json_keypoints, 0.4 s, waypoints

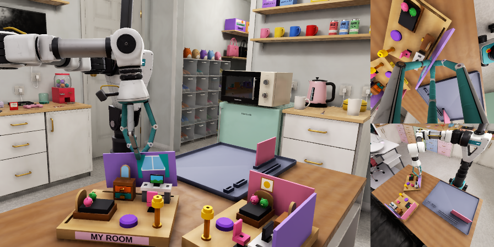R 549 -363 136, 9 5 -99, -59 81 -1, 2, tips 0 -10 199, 4 4 199, -5 4 199. Base. Camera 1124 -841 374, -64 74 -20, 75 66 3
{"arm": {"points": [538.2, -369.5, 255.0, 555.6, -372.0, 135.8, 542.3, -354.0, 135.6], "thumb": [0.0, -10.5, 199.4], "index": [4.3, 4.0, 199.2], "middle": [-4.9, 4.1, 199.0]}, "base": [0.0, 0.0, 0.000]}

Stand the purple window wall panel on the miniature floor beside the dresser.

{"arm": {"points": [544.6, -378.9, 253.0, 562.5, -381.0, 134.0, 550.7, -364.9, 133.6], "thumb": [0.0, -1.4, 196.8], "index": [-4.7, -2.9, 195.4], "middle": [3.9, -2.4, 194.9]}, "base": [0.0, -0.2, 0.000]}
